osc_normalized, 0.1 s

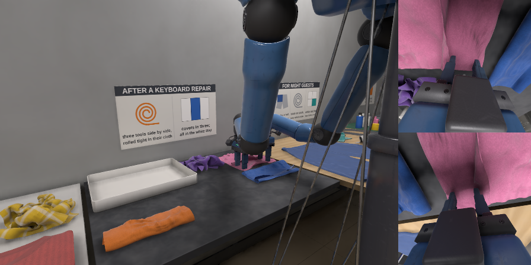R 539 -178 15, 1 0 -100, 99 12 1, 43. L 512 -11 15, 1 0 -100, -100 -9 -1, 42. Base. Camera -325 569 388, 90 -39 -20, -40 -92 -4

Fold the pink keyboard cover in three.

[0.017, 0.002, -0.001, 0.000, 0.000, 0.000, -0.10, 0.009, 0.005, 0.001, 0.000, 0.000, 0.000, -0.09, 0.000, 0.000, 0.000]
